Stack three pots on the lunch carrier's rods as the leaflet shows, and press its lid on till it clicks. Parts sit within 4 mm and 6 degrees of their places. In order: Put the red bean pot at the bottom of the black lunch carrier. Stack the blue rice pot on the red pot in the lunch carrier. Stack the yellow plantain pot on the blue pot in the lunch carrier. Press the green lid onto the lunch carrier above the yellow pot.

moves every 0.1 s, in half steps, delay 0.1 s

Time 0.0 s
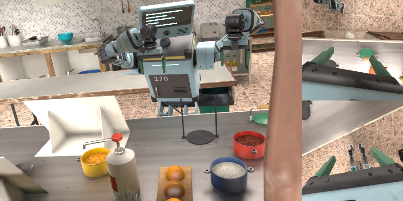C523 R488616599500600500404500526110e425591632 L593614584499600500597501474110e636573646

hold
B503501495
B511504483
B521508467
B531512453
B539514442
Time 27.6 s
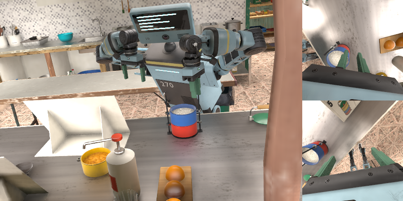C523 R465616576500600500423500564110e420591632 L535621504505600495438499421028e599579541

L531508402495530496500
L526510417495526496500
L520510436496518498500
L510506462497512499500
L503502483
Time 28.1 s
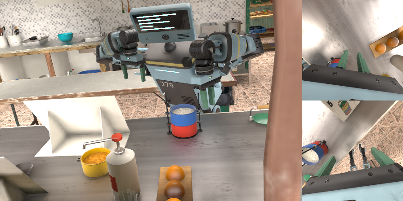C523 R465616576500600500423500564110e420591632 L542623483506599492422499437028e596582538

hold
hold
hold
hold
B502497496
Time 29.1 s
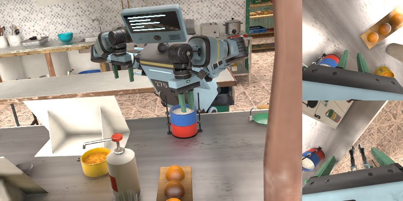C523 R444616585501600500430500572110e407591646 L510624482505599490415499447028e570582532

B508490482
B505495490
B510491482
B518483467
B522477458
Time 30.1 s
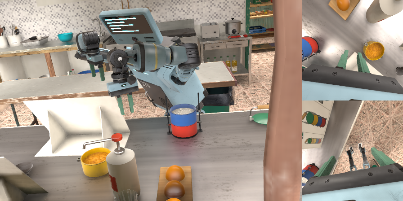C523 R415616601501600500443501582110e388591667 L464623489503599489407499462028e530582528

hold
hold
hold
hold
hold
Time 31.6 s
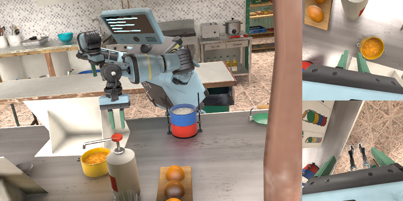C523 R415616601500600500443500582110e388591667 L448639478496598482402500518028e518588525

L437568460491568504500
L449560471492556506500
L466544482493540504500
L482528491495524503500
L493514497
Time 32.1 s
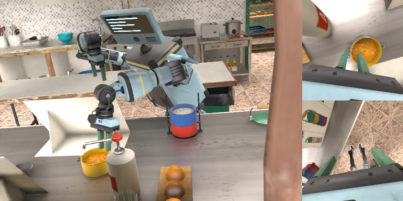C523 R415616601500600500443500582110e388591667 L436653471485597479420500560028e510597523

L499504498
L500500500500500500500
hold
hold
L502504499
L502512496500498500500
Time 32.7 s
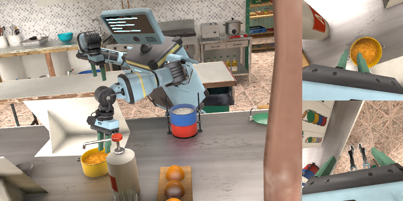C523 R415616601500600500443500582110e388591667 L436654471484597479420500560028e511597523

L503524493500494500500
L501534494500494500500
L501538494500496500500
L501536494500496500500
L499528496
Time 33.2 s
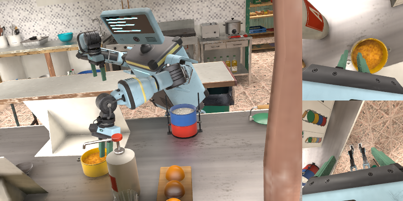C523 R415616601500600500443500582110e388591667 L437662470485597479418500557028e510601522

L499518498
L499508498
hold
hold
L500500500500500500472
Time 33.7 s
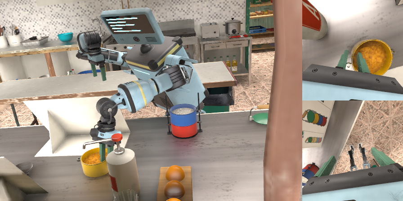C523 R415616601500600500443500582110e388591667 L437664469486597479418500557028e509602522

hold
hold
hold
hold
hold
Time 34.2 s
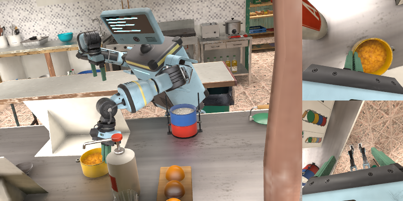C523 R415616601500600500443500582110e388591667 L436664469486597479418500557004e509602522

L501488502
L503474501
L506450498
L512430499
L520414501
L526406499
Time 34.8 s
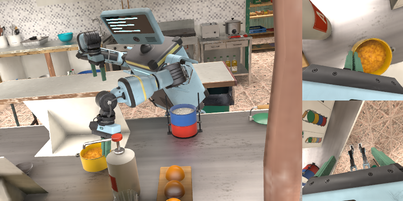C523 R415616601500600500443500582110e388591667 L439653469486597478418501557004e512596523

L532404500
L534406501
L536406503
L535406505
L533406509
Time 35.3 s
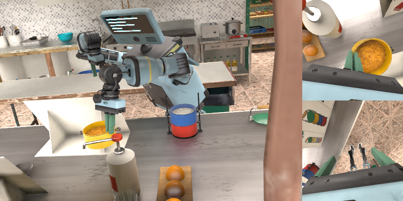C523 R415616601500600500443500582110e388591667 L448628469486597479418501557004e518587526

L529408514
L522418514
L516432513
L509454510
L504474507
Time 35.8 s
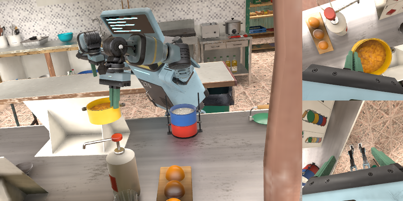C523 R415616601500600500443500582110e388591667 L454605473486597479418500557004e518580529

L501488504
hold
hold
hold
L500498500 B500499504
B499496515
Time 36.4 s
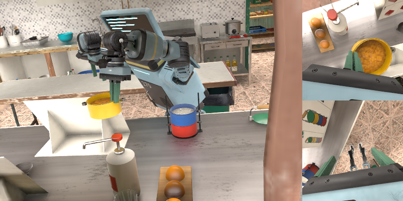C523 R415616601500600500443500582110e388591666 L454604473486597479417500556004e519579530

L500498500499500503500 B498492531
B497488546
B497485558
B497483565
B497482569
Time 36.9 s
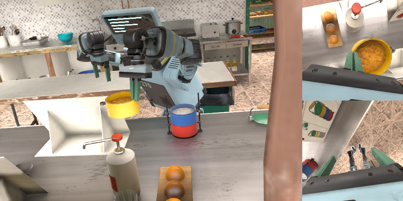C523 R425616592500600500429500570110e386591652 L487604473489596476409500540004e540579541

B496482568
L499498503501500502500 B497483562
B497486552
B498490540
B499494526
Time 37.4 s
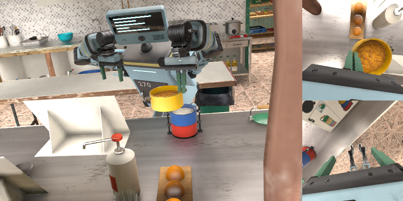C523 R438616584500600500416500554110e387591634 L524604482495596474402500520004e561579559

hold
hold
hold
hold
hold
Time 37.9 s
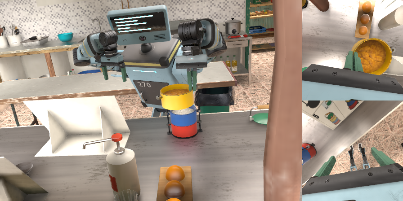C523 R439616583500600500415500552110e387591632 L526604482495597474402500518004e563579560

L499496510501502502500
L498494518501504502500
L496488537498508501500
L492484556498512501500
L486484577501516502500
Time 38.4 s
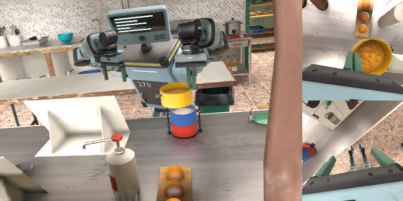C523 R439616583500600500415500552110e387591632 L526603488494596474403500523004e569578563

L485488589501520502500
L484492595501522502500
L484498595501520502500
L486508594503520501500
L490518589503520501500
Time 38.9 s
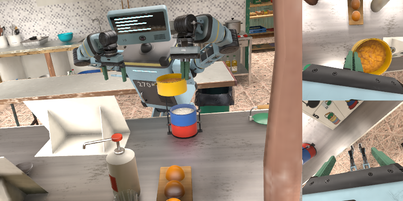C523 R439616583500600500415500552110e387591632 L521602512489596475408500540004e583580570

L491528573501518502500
L493532558501516502500
L496528537501512502500
L498520518
L498512508503502501500
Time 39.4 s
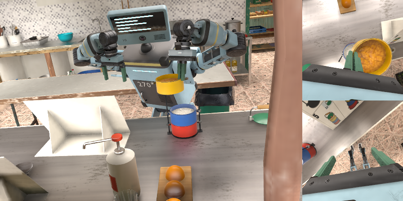C523 R439616583500600500415500552110e387591632 L519609528486596477415500553004e591586572

hold
hold
hold
L509498499501502502500
L521500498501504502500
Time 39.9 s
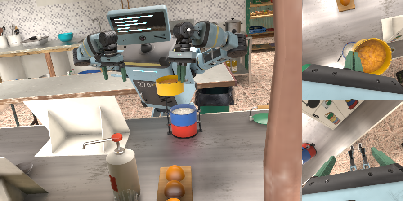C523 R439616583500600500415500552110e387591632 L520610529486597479416500554004e591587572

L534502497502504503500
L543508495502504503500
L543518495502506503500
L537530497
L522542497501502502500
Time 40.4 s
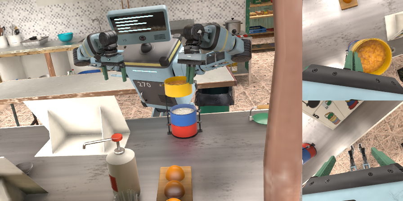C523 R439616583500600500415500552110e387591632 L530615527483597480418498558004e598595574

L509548499
L503546501503502501500
L500540500
L500530500501500502500
L498522501
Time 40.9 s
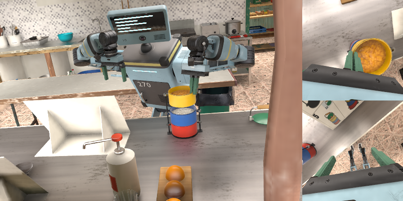C523 R439616583500600500415500552110e387591632 L531627527483597481419497558004e602602574

L498514501
L500508500
hold
hold
hold
L501504502
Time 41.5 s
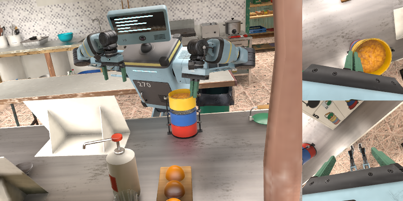C523 R439616583500600500415500552110e387591632 L531629527483597481419497558004e602604575

L500512500
L500518500
L498520501
L498518501
L500512500
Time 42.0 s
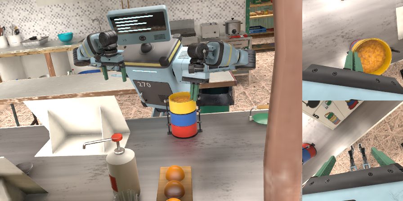C523 R439616583500600500415500552110e387591632 L531634527483597481419497558004e603606575

hold
hold
L500502500
hold
L500498500
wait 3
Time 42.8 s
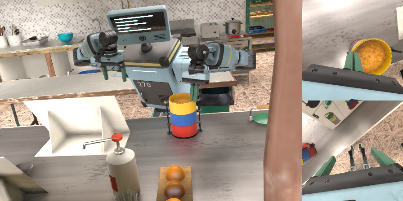C523 R439616583500600500415500552110e387591632 L531634527483597481419497558004e603607575

L500500500500500500518
hold
hold
hold
hold
L500494500
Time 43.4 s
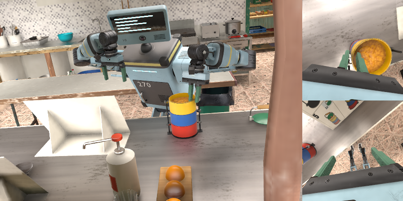C523 R439616583500600500415500552110e387591632 L531634527483597481419497558022e603607575

L503482501500496500500
L512462499501488497500
L523446499503478498500
L544440501503464498500
L566444501505452497504
